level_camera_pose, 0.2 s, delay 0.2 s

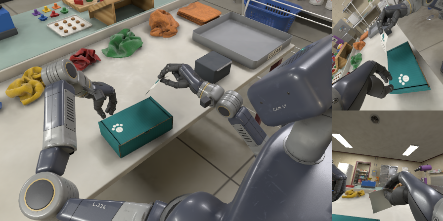R -10 583 757, -87 42 27, -19 -78 60, 0, tips 15 47 122, 24 59 125, 6 60 124, -10 43 56, -22 42 51. L -194 633 649, -2 100 -3, -57 -3 -82, 10, tips 15 -34 125, 23 -59 125, 6 -59 125, -10 -40 66, -22 -39 60. Base. Camera 1555, 0 69 72, 100 0 0
R498646439413542527481422560000t500500500i500500500m500500500r500500500l500500500 L452658412498600497443497418010t500500500i500500500m500500500r500500500l500500500 B500500500

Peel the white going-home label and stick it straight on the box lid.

R477646425415543530490431571000t501503499i500498499m500498499 L452658412498600497444497418011r500500501l500501500
